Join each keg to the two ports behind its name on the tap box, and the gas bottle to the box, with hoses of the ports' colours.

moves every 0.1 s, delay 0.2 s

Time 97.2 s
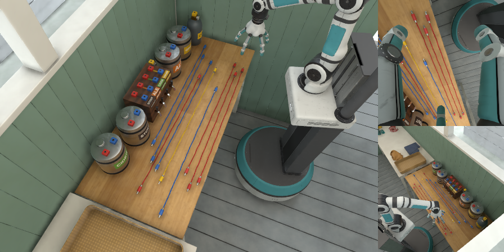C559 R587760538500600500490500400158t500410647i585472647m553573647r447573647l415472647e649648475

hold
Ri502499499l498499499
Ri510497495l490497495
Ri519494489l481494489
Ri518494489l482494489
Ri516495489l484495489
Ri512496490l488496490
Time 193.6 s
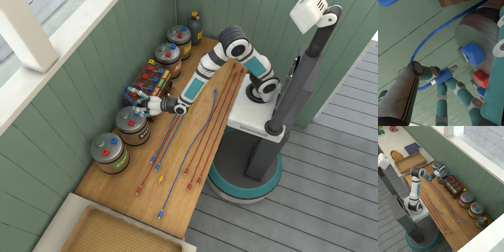C559 R430784452404519521480506402012t500486645i612464630m507512645r493512644l399467638e541685455

R503505502
R502504501
R501503500
R501503500
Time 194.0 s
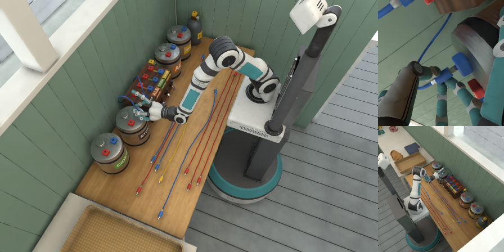C559 R430789452404511526474506404012t500486645i612464630m507513645r493512644l399467638e534692451

hold
hold
hold
hold
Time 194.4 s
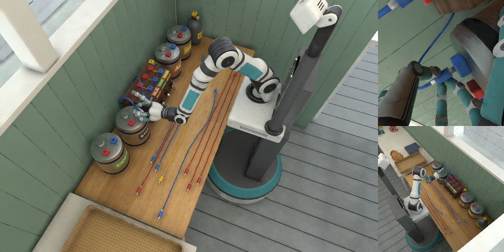C559 R430790452404511526474505404012t500485645i612464630m506512645r493512644l399467638e534692451

R502503501499500501500
R502505501498500502500
R502506501498500502500
R502506501498500502500
R501504501i498501501
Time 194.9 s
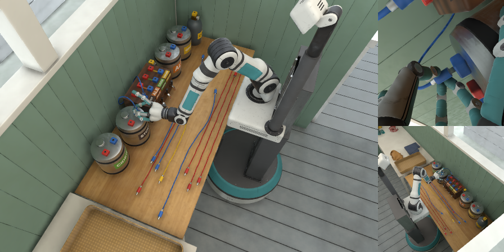C559 R430790452404509526474504404012t500485645i612463629m506512645r493512644l399467638e533693450

Ri496503502
Ri496504503
R501503500i496505503
Ri499504501
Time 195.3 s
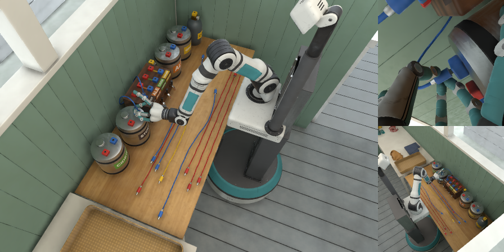C559 R430791453404508527474502404012t500485645i610463630m506513645r492512644l399467638e532694450

Ri501504500
Rt500511491i504499497m499496495r502496495
Rt500484499i505498496m506508500r495508500
Rt500487497i505498496r495508500
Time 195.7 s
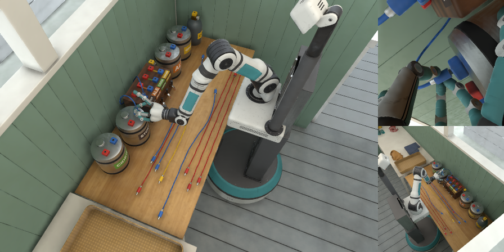C559 R430791453404508527473503404012t500485645i610465630m505513645r492512644l399467638e532694450

Rt500486496i505498496m506507499r495508499
Rt500496501i501500499m506508499r494508499
Rt500502503i497501502m505506500r496505500
Rt500504505m504502503r498502503
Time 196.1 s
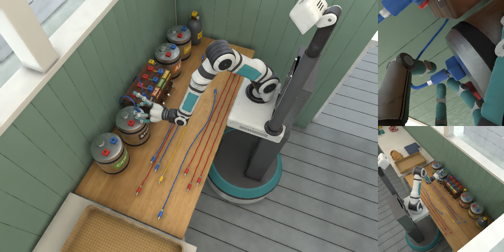C559 R430792452404508526474502404033t500471641i616462625m510520643r487519643l399467638e531695450

Ri497501503
Ri497502502
hold
Ri496504503
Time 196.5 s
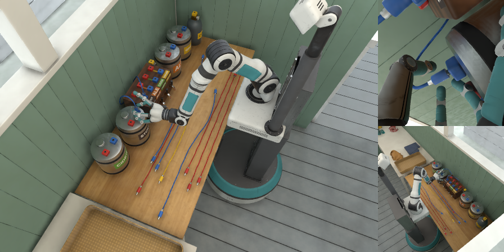C559 R430792452404508526474502404038t500475646i613463628m515523646r484523646l399467638e531695450

hold
Ri500503501
R501497500i501502500
R501496500i503501498
R502495500498499499500i502501499
R502493500496497493500
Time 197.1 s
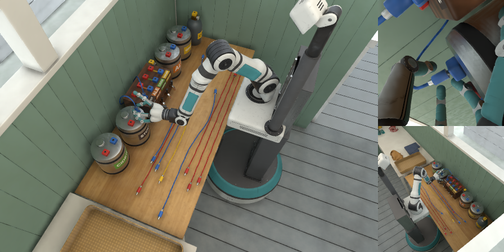C559 R430792453404509526474503404037t500475646i611464630m515523646r484522646l399467638e532694450

R502492501494494488500i501500499
R502492503492489484500i499499501
R501492504493484482500m500499500
R501492504496482483500t500499501i499499501r500499501
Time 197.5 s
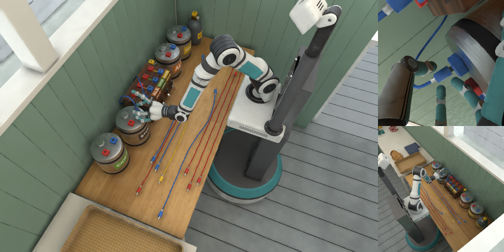C559 R430790452404521519480499402037t500475646i613465628m515523646r484522646l399467638e539686456

R501493503499484483500m500499501
R500494502500487480500i499500500
R499492501501491477500
R499492502503496475500
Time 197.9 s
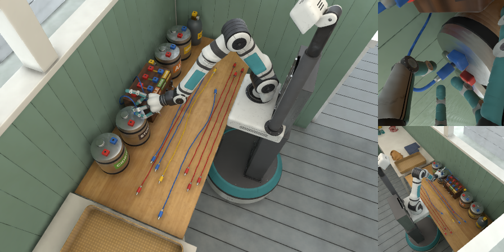C559 R430789453410543498501496400037t500474647i612464629m515522646r484522646l399467638e547680464

R499492501503499473500
R499492499503499471500
R498493500505498471500
R498495500505497470500
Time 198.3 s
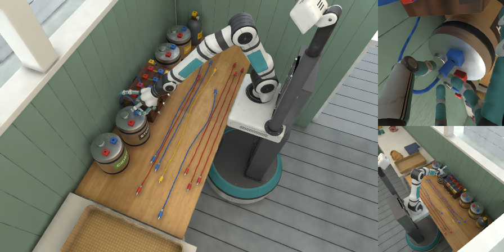C559 R430786453430571492507497400037t500474647i611464630m515522647r484521647l399467638e552677466

R498497500505496470500
R498497500504497472500
R499498500503498476500
R501498500502499485500
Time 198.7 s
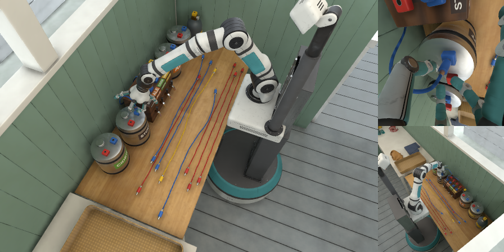C559 R429785453467594496511500401037t500474647i611464630m515522647r484521647l399467638e542683465

R502499501501500494500
hold
hold
hold
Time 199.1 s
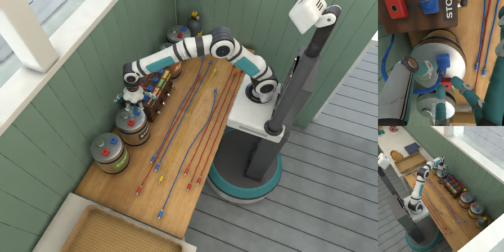C559 R429785453490599499512500401037t500474647i611464630m515522647r484521647l399467638e533690464

R501499500
Rt500516500i489504509m495492501r506492501l512504507
Ri483505512l516505508
Ri480506513m495492500r506492500l521507510
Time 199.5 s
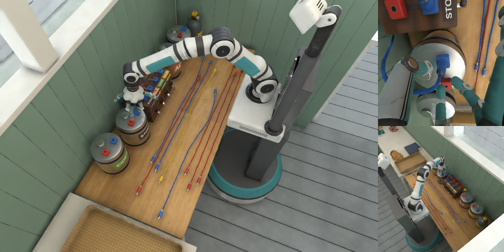C559 R429785453490599499512500401034t500476647i610464631m515521647r485520647l400467639e532691464

Rt500506499i479507511m494491499r507492499l522507508
Rt500506498i478507509m495493499r505493499l522508506
Rt500506497i478507507r504495499l523508505
Rt500506497i478507506l521507503
